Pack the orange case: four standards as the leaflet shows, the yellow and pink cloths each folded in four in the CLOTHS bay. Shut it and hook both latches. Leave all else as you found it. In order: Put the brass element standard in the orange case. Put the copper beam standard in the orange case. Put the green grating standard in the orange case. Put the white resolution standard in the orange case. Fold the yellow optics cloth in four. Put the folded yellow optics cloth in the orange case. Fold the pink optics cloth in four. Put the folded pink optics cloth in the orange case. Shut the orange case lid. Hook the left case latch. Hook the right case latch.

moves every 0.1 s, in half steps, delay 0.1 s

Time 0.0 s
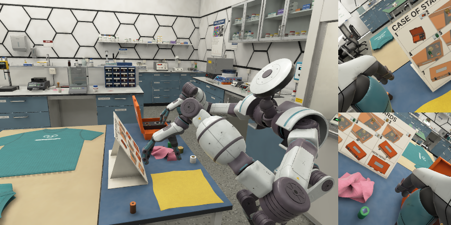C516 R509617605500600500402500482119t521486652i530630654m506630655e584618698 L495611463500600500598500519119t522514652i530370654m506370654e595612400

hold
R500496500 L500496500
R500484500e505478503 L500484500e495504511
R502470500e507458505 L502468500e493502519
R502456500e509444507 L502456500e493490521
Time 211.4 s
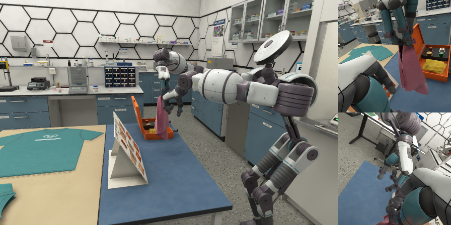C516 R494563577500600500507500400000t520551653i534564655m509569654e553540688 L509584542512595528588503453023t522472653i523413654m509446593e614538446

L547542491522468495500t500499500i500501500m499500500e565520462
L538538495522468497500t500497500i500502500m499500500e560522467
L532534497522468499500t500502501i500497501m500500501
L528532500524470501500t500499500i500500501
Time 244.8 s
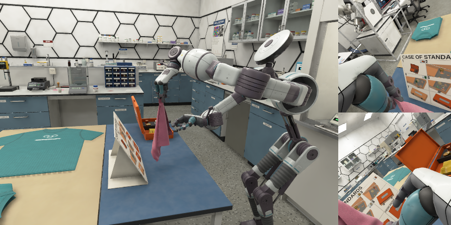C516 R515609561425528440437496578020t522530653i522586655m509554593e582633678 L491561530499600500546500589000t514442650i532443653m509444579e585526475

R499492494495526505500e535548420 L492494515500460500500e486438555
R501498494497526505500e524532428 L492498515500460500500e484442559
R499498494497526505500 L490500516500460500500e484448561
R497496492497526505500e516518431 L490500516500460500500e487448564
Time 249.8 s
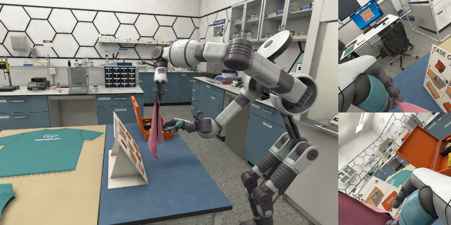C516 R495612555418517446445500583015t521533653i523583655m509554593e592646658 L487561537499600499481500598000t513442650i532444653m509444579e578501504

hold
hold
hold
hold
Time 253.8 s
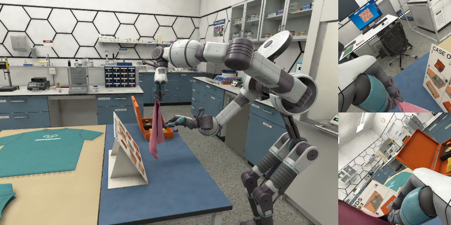C516 R498608560419520444443498582000t521551654i526566656m509555579e592646665 L488562537500600500486500599000t513441650i532444653m509444579e580499502

R522488513517482492500 L542508494506526497500e534474457
R523486517519480489500 L547510491507532495500e540486440
R525484517521478489500 L549510491507536495500e541492434
R526486514522476487500 L551514489507536495500e543498431
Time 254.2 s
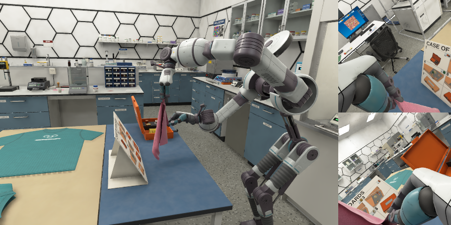C516 R503606563429532437432492573000t521552654i526566656m509555579e589642675 L497564536503600504507496600000t513441650i532444653m509444579e587495492

R527484516523474489500 L551512491507536495500e543504431
R527484516522474487500 L550510493507534495500e537520430
R527484516524474486500 L548510493507532495500e535522434
R527482516524474486500 L541510492507530495500e535514445
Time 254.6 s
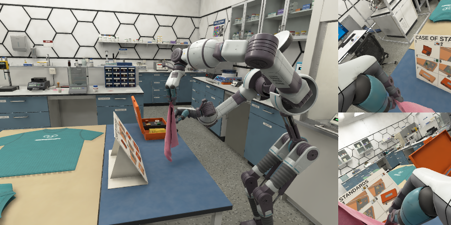C516 R510603566444548433419488558000t520552653i526566656m509555579e585634686 L508566535507599507531491595000t513441650i532444653m509444579e595498478

R529482516524474486500 L537510493506528497500
R531482516524472486500 L536508495506526497500
R530482514524472486500 L538510495505524495500
R528484514524472486500 L538510495505524495500
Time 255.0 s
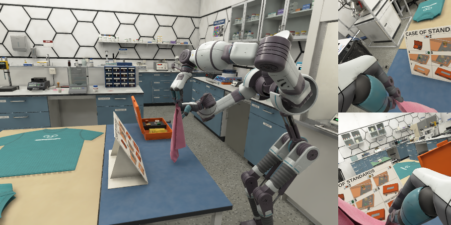C516 R516601569459562433410486542000t520552653i526566656m509555579e582626693 L515568534510599509546487588000t513441650i532444653m509444579e601499472

R528484512524474486500e473442534 L538510495505526495500
R530482512524474486500 L538510495506526497500
R530480512524474486500 L538510495506526497500
R530482512526472486500 L540512496508524497500
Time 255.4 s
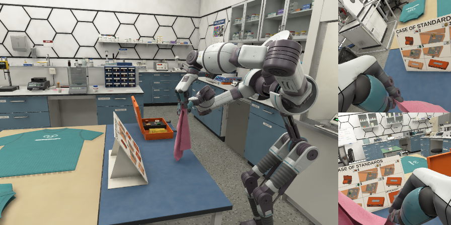C516 R523598572479577440403489520000t519553653i526566656m509555579e575613701 L524570533515598510563483576000t513441650i532444653m509444579e609503462

R532480512524472486500 L540512496507524495500e533516465
R532480512524472486500 L538512497505526495500
R532482512524474486500 L538512497505526495500e529526466
R532482510526474486500 L540512498506524497500e529532464
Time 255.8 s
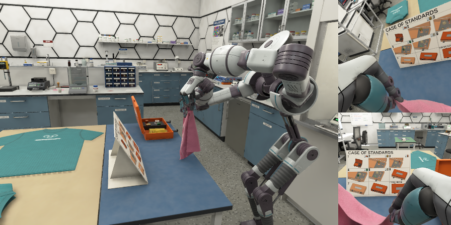C516 R530595575494587450400495502000t519553653i526566656m509555579e571605703 L531572533519598511574479564000t513440650i532444653m509444579e614506456

R533482507526474486500 L540514498506524497500
R533480505524472486500 L540512498506526497500
R535482507524472486500 L542514498505526495500
R535480507524474486500 L542514498505526495500
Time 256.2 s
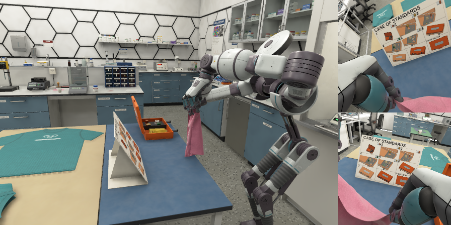C516 R538591577512594469402506481000t518553653i527566656m509555579e565594701 L540575533523597510584475548000t513440650i532444653m509444579e621513448

R535480505524474486500e473452480 L544514500505526495500
R535482503524476486500e473450480 L550518499507528495500
R535484503522476487500e474438488 L559520500507534495500
R533484505523476489500e477428493 L563522499507536495500
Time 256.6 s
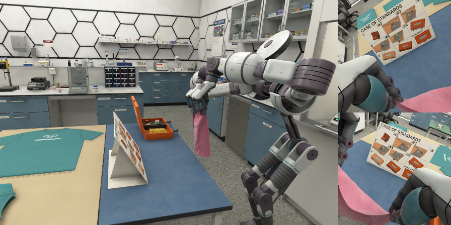C516 R545588579522596486407517468000t518553653i527566656m509555579e561586698 L549578533528596509590471531000t513440650i532444653m509444579e627517444

R531482506523476489500e479420497 L563520501508536497500
R529484504519480489500e483420496 L557518502508532497500
R527488502517484490500e488428498 L548516499507528495500
R519492503513486492500e492442499 L534512499505522495500
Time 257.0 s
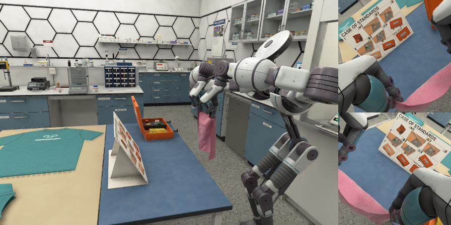C516 R553585581531595506415530457000t518553653i527566656m509555579e557568697 L563583533532595506594468505000t513440650i532444652m509444579e638525437

R512492502509490495500e494456499 L522508501504514497500
Re498480500 L512508502502508498500
hold
hold
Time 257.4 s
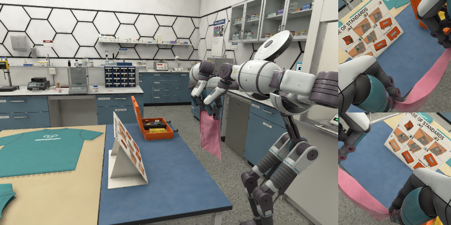C516 R554584582532594511417534455000t518554653i527566656m509555579e556562697 L566584533534594505594467497000t513440650i532444652m509444579e640526436

hold
hold
hold
L500498498
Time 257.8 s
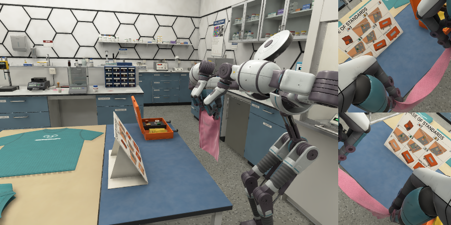C516 R554584582532594511417534455000t518554653i527566656m509555579e556562697 L566584533534594505594466497000t513440650i532444652m509444579e640526436

hold
hold
hold
hold
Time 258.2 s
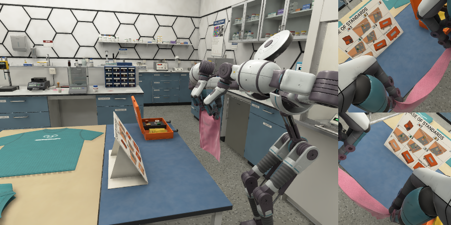C516 R554584582532594511417534455000t518554653i527566656m509555579e556562697 L566584533534594505594466497000t513440650i532444652m509444579e640526436

hold
hold
hold
hold
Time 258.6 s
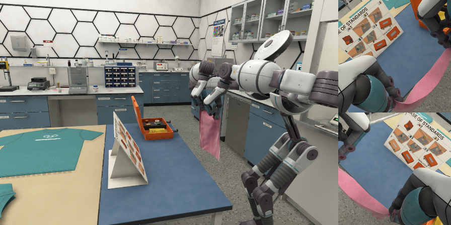C516 R554584582532594511417534455000t518554653i527566656m509555579e556562697 L566584533534594505594466497000t513440650i532444652m509444579e640526436

R499504506 L503504493500498500500
R498510512502504500500 L504510487500496500500
R497514519502506500500 L506514483498494500500
R497514519502506502500 L503514481498494500500
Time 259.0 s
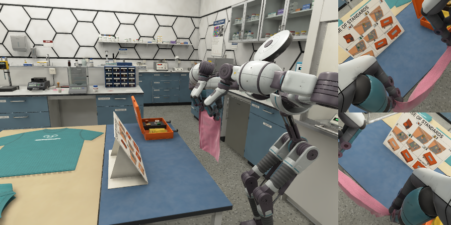C516 R554586584533594511416534457000t518553653i527566656m509555579e557563699 L567585531534594506594466500000t513440650i532444652m509444579e642528435

R496512517 L502512484498494500500
R498510512502504500500 L502510486498496500500
R497506508
hold
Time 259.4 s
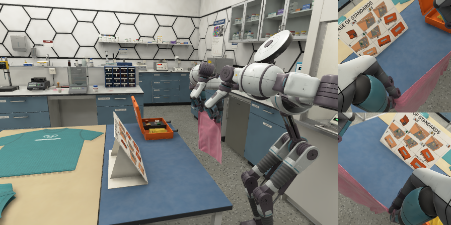C516 R554587586533594511415534459000t518553653i527566656m509555579e558564701 L567587529533594506594466503000t513440650i532444653m509444579e644529434

hold
hold
hold
hold
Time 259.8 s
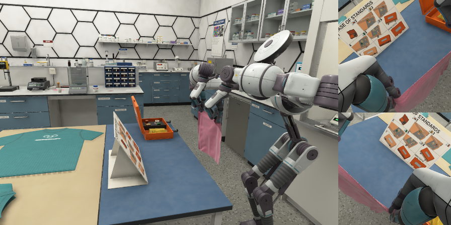C516 R553587586533594511415534459000t519553653i527566656m509555579e558564701 L567587529533594505594466503000t513440650i532444653m509444579e644529434

L501500496
hold
hold
R499506504 L502504498
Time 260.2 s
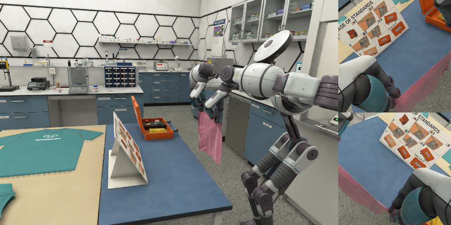C516 R553587586533594511415534459000t519553653i527566656m509555579e558564701 L567587529533594505594466503000t513440650i532444653m509444579e644529434

R498524502 L500522498
R498548500 L500548500
R497576496 L500576502e496518499
R497594496500502502500e511546508 L499592504500498500500
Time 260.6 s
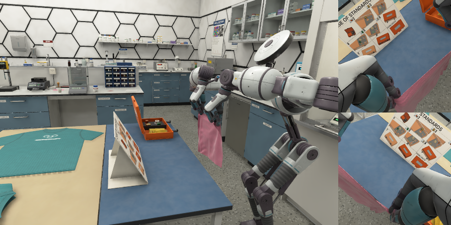C516 R553596586533594511415534460000t519553653i527566656m509555579e559569701 L567596529534594505594466503000t513440650i532444653m509444579e643532434

R497604494e513550508 L497602505
R495604495500502500500e515552506 L495604505
R486606490e512552500 L486604502
R472602488 L471602498
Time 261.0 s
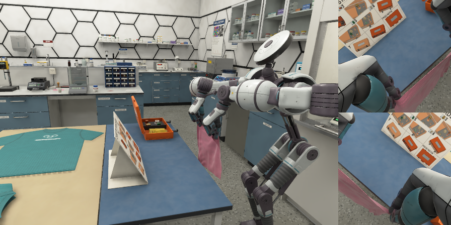C516 R552617584533594511415534461000t518553653i527566656m509555579e561579703 L566616530534594505594466504000t513440650i532444652m509444579e638537434

R454594486 L452596493
R439586484 L440586488
R427576482 L427574486500498502500e450514519
R419566481 L419566483
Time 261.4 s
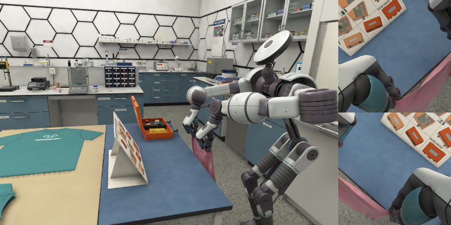C516 R541635581533594511415535461000t518553653i527566656m509555579e562588699 L555634528534594506594466505000t513440650i532444652m509444579e629542437

R410552480e492512471 L408552481
R404538479e487502464 L404540479
R398528478e484500460 L400528478
R398522478499500504500e483502454 L398522478
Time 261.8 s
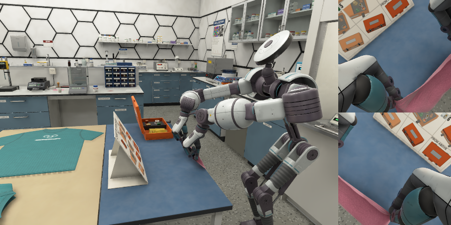C516 R522643577534594511415535461000t518553653i527566656m509555579e560589692 L536643523534594506594466505000t513440650i532444652m509444579e618543443

R396512476e481494452 L396512478501500506500
R396506476497502507500 L396506478501500508500
R398502476497502510500 L398502476499500510500
R398498478496500513500 L398498476499500510500e462506528
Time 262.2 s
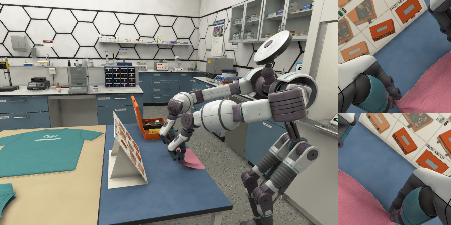C516 R501646572531595510414532461000t518553653i527566656m509555579e556588682 L515645518531595506595469505000t513440650i532444652m509444579e608545449

R396494478496500513500e483488452 L398496478500498512500e460502530
R398494478495500511500e485486450 L400496480500498512500e462506532
R408492479496500513500e487486451 L408494481498500512500e466508529
R423496483495502511500e490492459 L423498483500500512500e471508524
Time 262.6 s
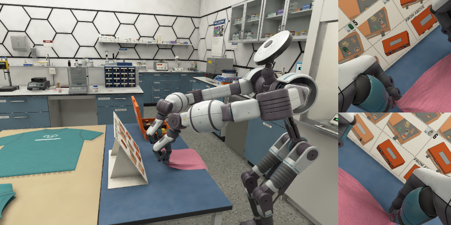C516 R483645568525596507412526460000t518553653i527566656m509555579e554587674 L497645514525597506596474505000t513440650i532444652m509444579e602545454

R441496486495502509500 L444498488
R460496489497500507500 L462498491499500506500
R479496495 L481498497499500504500
L494498499
